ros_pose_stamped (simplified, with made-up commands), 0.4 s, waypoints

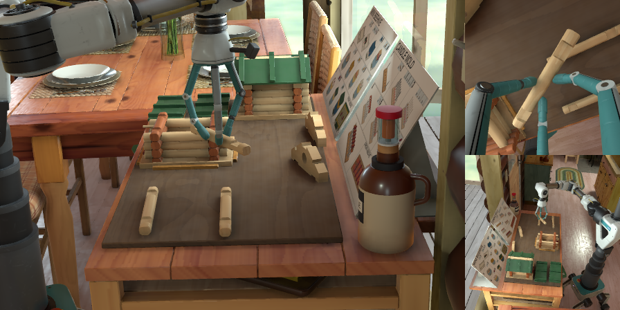R 390 -499 132, 1 -1 -100, -98 -21 0, 31, tips 0 -16 201, 21 12 200, -21 13 199. Base. Camera -116 -1828 620, 35 87 -35, 92 -39 -4
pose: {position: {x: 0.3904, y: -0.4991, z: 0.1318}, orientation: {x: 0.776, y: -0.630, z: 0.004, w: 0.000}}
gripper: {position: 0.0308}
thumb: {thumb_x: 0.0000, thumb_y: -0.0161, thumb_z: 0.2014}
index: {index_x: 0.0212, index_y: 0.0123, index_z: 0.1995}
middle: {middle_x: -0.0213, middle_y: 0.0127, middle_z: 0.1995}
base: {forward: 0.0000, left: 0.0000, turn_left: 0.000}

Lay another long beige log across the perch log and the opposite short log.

pose: {position: {x: 0.3860, y: -0.3741, z: 0.1321}, orientation: {x: 0.907, y: -0.421, z: 0.003, w: -0.001}}
gripper: {position: 0.0158}
thumb: {thumb_x: 0.0000, thumb_y: -0.0062, thumb_z: 0.1988}
index: {index_x: 0.0201, index_y: 0.0053, index_z: 0.1987}
middle: {middle_x: -0.0209, middle_y: 0.0058, middle_z: 0.1986}
